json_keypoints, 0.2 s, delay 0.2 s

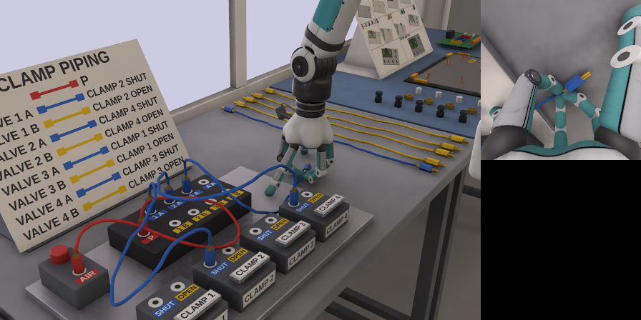R 549 -28 -1, 1 3 -100, -96 -28 -2, 3, tips 0 -9 132, 111 -36 131, 6 8 132, -6 8 132, -115 -37 127. Base. Camera -2 843 558, 57 -69 -45, -77 -64 -1
{"arm": {"points": [548.2, -32.4, 118.9, 560.5, -25.1, -0.8, 538.5, -31.4, -1.2], "thumb": [0.0, -8.7, 132.2], "index": [110.8, -36.0, 130.9], "middle": [5.9, 8.1, 131.7], "ring": [-6.1, 7.5, 132.2], "little": [-114.7, -37.1, 127.1]}, "base": [0.0, 0.0, 0.000]}

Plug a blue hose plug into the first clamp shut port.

{"arm": {"points": [547.4, -28.8, 122.5, 557.4, -25.8, 2.6, 538.2, -31.3, 2.5], "thumb": [0.0, 1.0, 124.3], "index": [104.9, -34.1, 135.8], "middle": [0.5, 0.6, 125.9], "ring": [0.3, 0.0, 125.3], "little": [-107.8, -35.2, 133.8]}}
